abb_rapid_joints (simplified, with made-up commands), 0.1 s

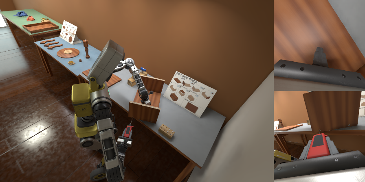R joints 5 69 -80 110 -144 -48 -13, 236 -140 755, 51 86 1, 86 -51 5, 42. L joints 97 16 -125 96 -108 57 98, 482 74 773, 32 6 -95, 17 -99 0, 0. Torso joints 347. Base. Camera 17 -752 1780, 28 69 -66, 95 -30 9
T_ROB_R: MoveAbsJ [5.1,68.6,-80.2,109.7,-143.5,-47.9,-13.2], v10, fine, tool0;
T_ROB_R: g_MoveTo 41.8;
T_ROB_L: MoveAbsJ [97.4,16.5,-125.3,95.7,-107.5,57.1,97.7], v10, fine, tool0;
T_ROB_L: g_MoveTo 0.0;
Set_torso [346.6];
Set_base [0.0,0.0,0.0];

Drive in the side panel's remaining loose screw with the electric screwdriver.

T_ROB_R: MoveAbsJ [5.8,67.8,-80.0,110.5,-142.2,-46.0,-11.4], v40, fine, tool0;
T_ROB_R: g_MoveTo 31.7;
T_ROB_L: MoveAbsJ [94.9,15.8,-125.9,93.8,-107.4,55.3,96.9], v150, fine, tool0;
Set_torso [345.1];
Set_base [-0.1,-0.2,0.0];
